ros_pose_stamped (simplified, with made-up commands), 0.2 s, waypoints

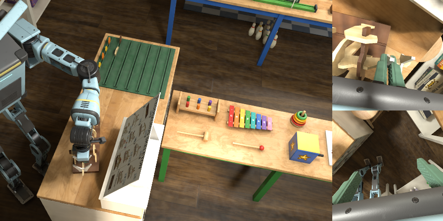R 433 -345 374, 0 0 -100, 0 -100 0, 110. L 574 87 155, 0 1 -100, 71 -71 -1, 5. Base. Camera 1212 -321 1567, -31 50 -81, 77 64 9
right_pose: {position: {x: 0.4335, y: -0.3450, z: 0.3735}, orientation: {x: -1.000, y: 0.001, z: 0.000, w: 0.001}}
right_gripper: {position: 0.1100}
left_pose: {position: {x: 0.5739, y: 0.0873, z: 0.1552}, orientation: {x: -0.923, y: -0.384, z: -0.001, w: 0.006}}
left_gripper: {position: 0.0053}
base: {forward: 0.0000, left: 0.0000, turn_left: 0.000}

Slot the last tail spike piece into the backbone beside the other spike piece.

left_pose: {position: {x: 0.5739, y: 0.0873, z: 0.1532}, orientation: {x: -0.923, y: -0.384, z: -0.001, w: 0.005}}
left_gripper: {position: 0.0001}
base: {forward: -0.0001, left: 0.0001, turn_left: 0.000}
